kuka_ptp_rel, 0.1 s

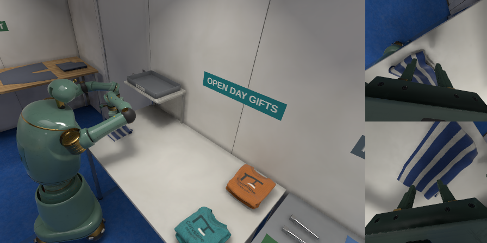R joints 125 14 -95 105 -109 103 -86, 468 -3 93, 5 -1 -100, 59 81 2, 55. L joints 109 34 -79 99 138 -123 -21, 548 138 89, -2 -4 -100, 77 -64 1, 47. Torso joints 154. Base. Camera -32 -1252 997, 56 60 -56, 76 -65 5

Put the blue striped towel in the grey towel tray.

R: PTP_REL {A1 -0.26, A2 0.49, A3 -0.15, A4 -1.16, A5 0.16, A6 0.35, A7 1.65}
L: PTP_REL {A1 0.60, A2 -0.02, A3 -0.95, A4 0.02, A5 -0.01, A6 0.80, A7 3.06}
